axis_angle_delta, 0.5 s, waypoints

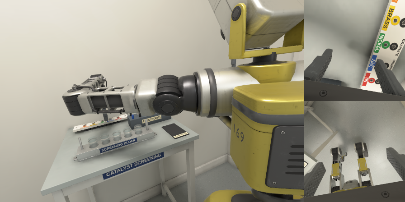R 383 -126 279, 0 0 -100, 0 -100 0, 110. L 346 609 80, 1 0 -100, 85 52 0, 77. Base. Camera -318 195 346, 94 19 -27, 17 -98 -11

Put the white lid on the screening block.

right position: 0.0 0.0 0.0; rotation: -0.59 0.81 -0.05 0.1
left position: 4.7 5.8 -2.2; rotation: 0.88 0.17 0.44 0.7
base: 0.0 0.0 0.0
